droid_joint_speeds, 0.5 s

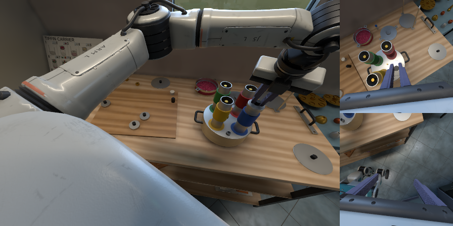R joints 18 108 8 132 -59 98 -138, 267 -349 306, 0 0 -100, 0 -100 0, 128. L joints 99 6 -89 76 -104 88 74, 575 -13 254, 39 2 -92, 8 -100 1, 17. Torso joints 369. Base. Head 36 49. Camera 130 46 556, 54 39 -75, 59 -81 0

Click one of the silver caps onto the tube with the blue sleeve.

[0.04, -0.01, -0.02, 0.01, 0.00, 0.02, 0.01, 0.00, 0.06, 0.00, 0.04, 0.00, 0.04, 0.05, -0.01, 0.78, 0.000, 0.000, 0.000, 0.000, 0.00, 0.00]
